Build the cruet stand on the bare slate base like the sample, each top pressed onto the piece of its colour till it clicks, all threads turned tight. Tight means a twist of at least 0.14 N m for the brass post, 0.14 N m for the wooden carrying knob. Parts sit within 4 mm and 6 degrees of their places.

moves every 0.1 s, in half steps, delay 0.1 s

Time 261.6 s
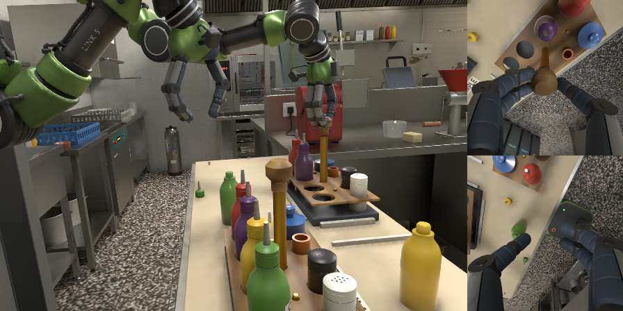C513 R483514398500600500416500445038t500472645i512527647m488526646e400511391 L554528452505600494569501572027t500522645i512479646m488478646e458476474

L498502502500570500500
L498502502500578500500
L500502502500582500500
L500502502500582500500
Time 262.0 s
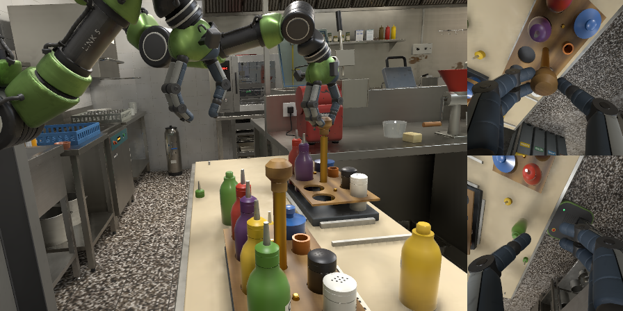C513 R483514398500600500416500445038t500472645i512527647m488526646e400511391 L554528452502600493592501539027t500523645i512479646m488478646e455480478

L498500500500582500500
L498500500498578498500t500489497i500509498m500510497
L498500502498558498500t500496499i500503499m500503499
L498500502t500501500i500499500m500499500
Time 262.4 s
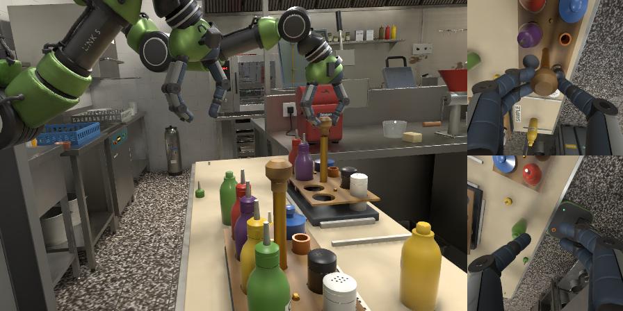C513 R483514398500600500416500445038t500472645i512527647m488526646e400511391 L554528452499600493600501502027t500523645i512479646m488478646e454482481

Lt500502500i500498500m500498500
Lt500503500i500497500m500497500
Lt500504500i500496500m500496500
Lt500506500i500494500m500494500
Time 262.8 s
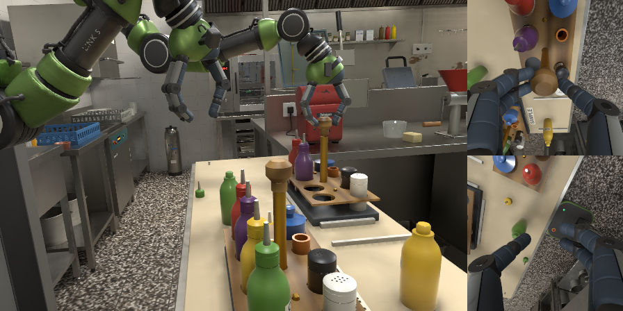C513 R483514398500600500416500445038t500472645i512527647m488526646e400511391 L554528452499600493600501492033t500526645i512476646m488475646e454483482

Lm500496500
Lt500503500m500497500
Li500498500
L498498502499496504500
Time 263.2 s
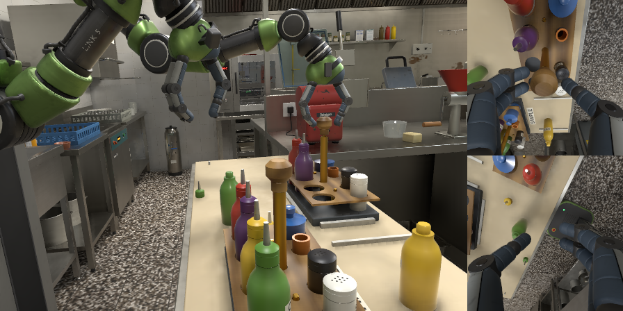C513 R483514398500600500416500445038t500472645i512527647m488526646e400511391 L554528452499600493600501492043t500531645i512471646m488470646e454483482

L500498500501474518500
L502498500502446537500
L504496501500418547500
L501496504499392542500
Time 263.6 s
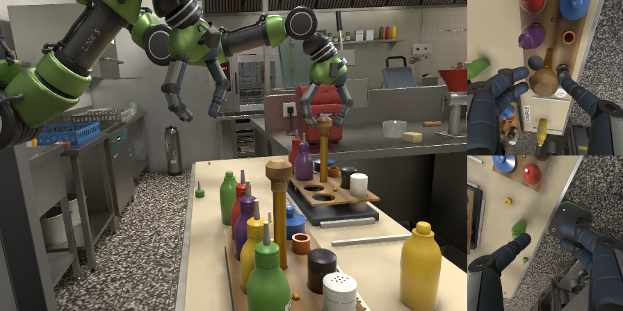C513 R483514398500600500416500445038t500472645i512527647m488526646e400511391 L554529451485598491598516515043t500531645i512470646m488470646e462473479

L499494508499372532500
L494494509499358518500
L490494509499350508500
L488496508500346502500
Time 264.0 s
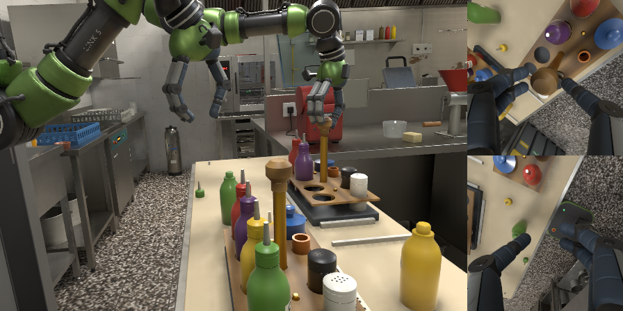C513 R483514398500600500416500445038t500472645i512527647m488526646e400511391 L554528452483596476560529574043t500531645i512470646m488470646e470460477

L489496506500344500500
L491498505498344500500
L491498505498346502500
L491498503498346502500
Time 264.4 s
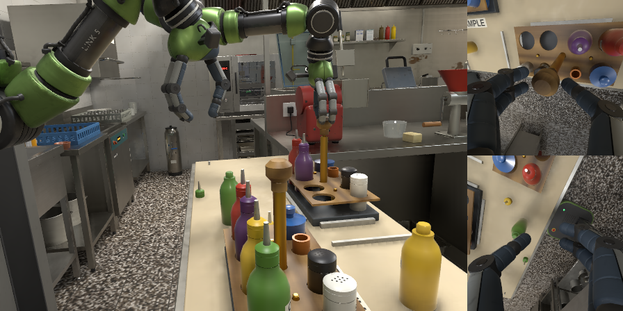C513 R483514398500600500416500445038t500472645i512527647m488526646e400511391 L553528452507595470485531594043t500531645i512470646m488470646e469461477

L489498502498346502500
L490498500500346502500
L490498500498346502500
L490496498497346504500
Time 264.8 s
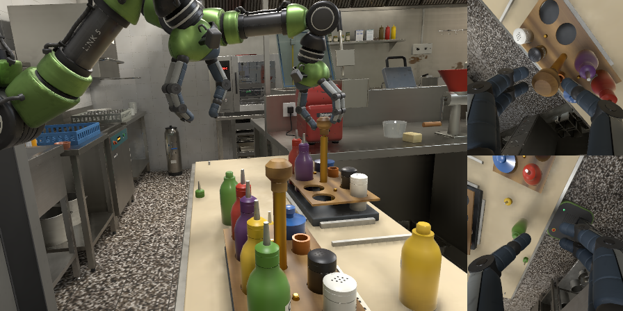C513 R483514398500600500416500445038t500472645i512527647m488526646e400511391 L553528451527595483420532551043t500531645i512470646m488470646e469461477

L492498499497346504500
L494498497497346504500
L494498497497344504500
L497498495496344501500
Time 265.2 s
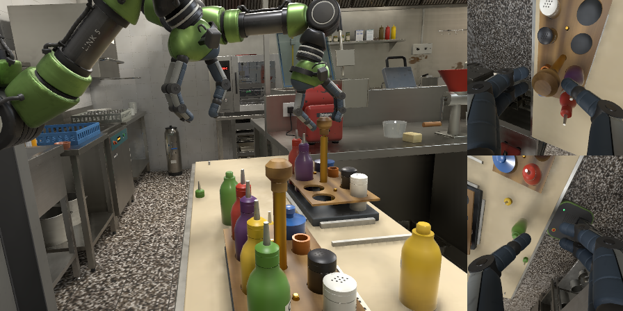C513 R483514398500600500416500445038t500472645i512527647m488526646e400511391 L554528451530595508409531474043t500531645i512470646m488470646e470459476

L496498497496344501500
L496498497496344501500
L498498498496346501500
L500498498496346501500
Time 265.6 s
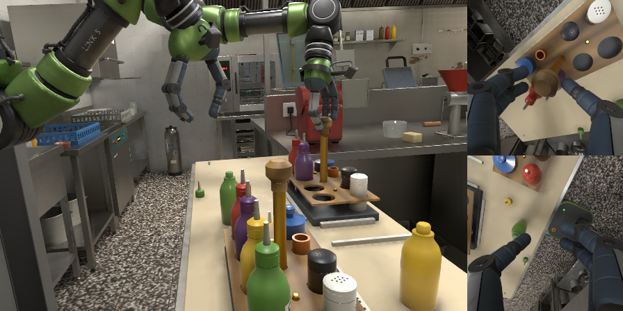C513 R483514398500600500416500445038t500472645i512527647m488526646e400511391 L554528451515595527459531414043t500531645i512470646m488470646e470459476

L502498500496346501500
L502496500496346499500
L504496503496346499500
L502498502496346499500
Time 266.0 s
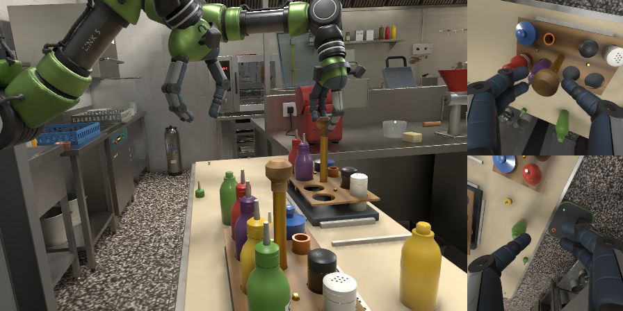C513 R483514398500600500416500445038t500472645i512527647m488526646e400511391 L554528451490596528537530412043t500531645i512470646m488470646e471458476

L502498502494358497500
L502498502496400497500
hold
hold
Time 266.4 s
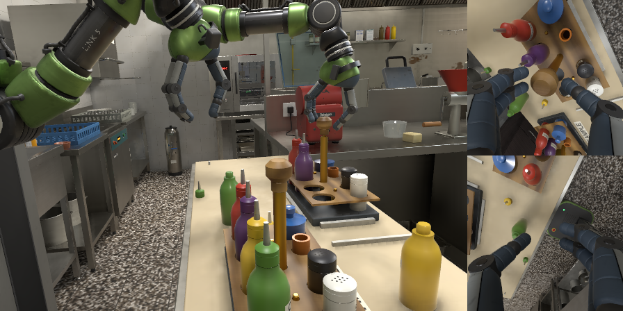C513 R483514398500600500416500445038t500472645i512527647m488526646e400511391 L554528451477596515581528449043t500531645i512470646m488470646e470458476

hold
hold
hold
Lt500495500i500505500m500505500
Li500510500m500510500
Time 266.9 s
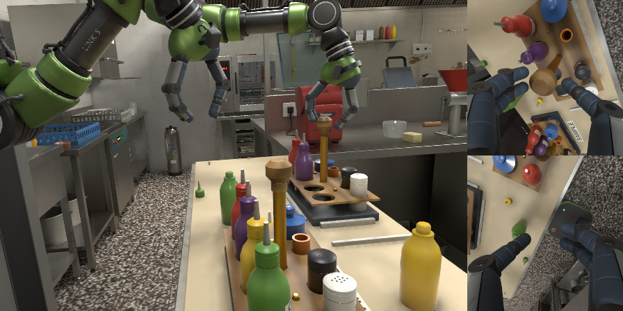C513 R483514398500600500416500445038t500472645i512527647m488526646e400511391 L555528451476596514583528451043t500531645i512470646m488470646e470458476

Li500504500m500505500
Lt500495500i500505500m500505500
Lt500495500i500499500m500499500
L496498501t500498500
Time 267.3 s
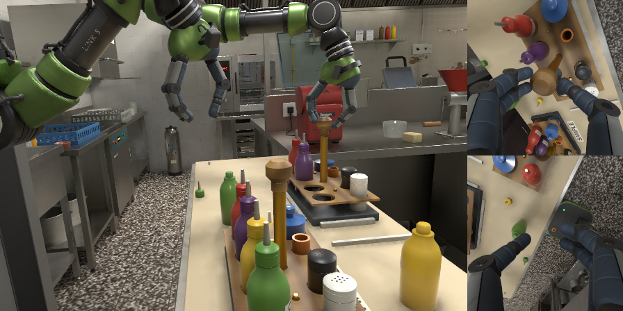C513 R483514398500600500416500445038t500472645i512527647m488526646e400511391 L554528451476596514583528451032t500525646i512476647m488475647e470458476

Lt500496499i500504499m500505499
Lt500491496i500510497m500511497
Lt500485495i500515496m500515496
Lt500486495i500513496
L494496501500514500500t500486495
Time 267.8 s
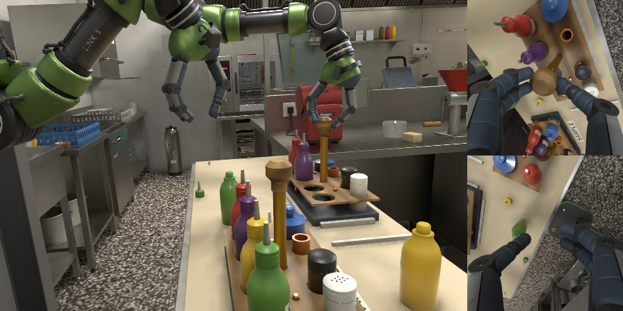C513 R483514398500600500416500445038t500472645i512527647m488526646e400511391 L554528451476596514583528451029t500523645i512477646m488477646e470459476

L492496499500558500500m500513496
L490496498502606500500
L488496496502640498500t500485495
L488496498502656498500
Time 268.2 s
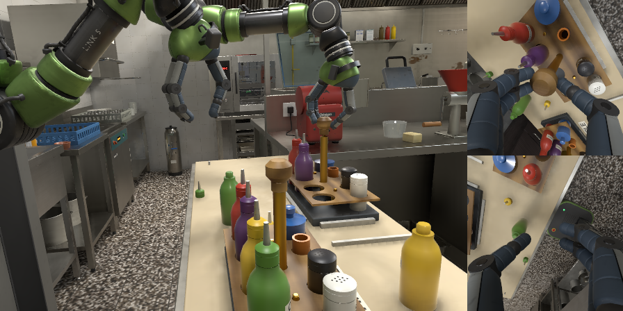C513 R483514398500600500416500445038t500472645i512527647m488526646e400511391 L554528451482596522562528427029t500523645i512478646m488477646e470459476

L488496500502662498500
L488496502502664500500
L487496504502664500500
L489496506502664500500
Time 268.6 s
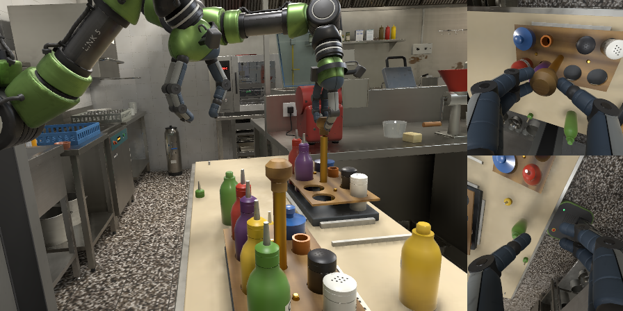C513 R483514398500600500416500445038t500472645i512527647m488526646e400511391 L554528450507595529484530406029t500523645i512478646m488477646e470460476

L489496506502664500500
L490496509502664500500
L492496511504664501500
L494496511504664501500
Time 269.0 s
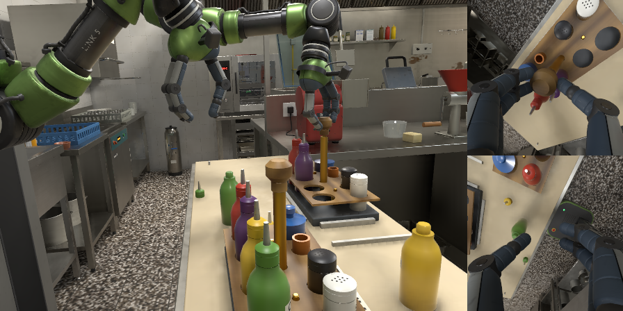C513 R483514398500600500416500445038t500472645i512527647m488526646e400511391 L553528451528595513417531453029t500523645i512478646m488477646e469461477

L496496512504664499500
L498496512504664499500
L500496510504664499500
L503496509505664497500
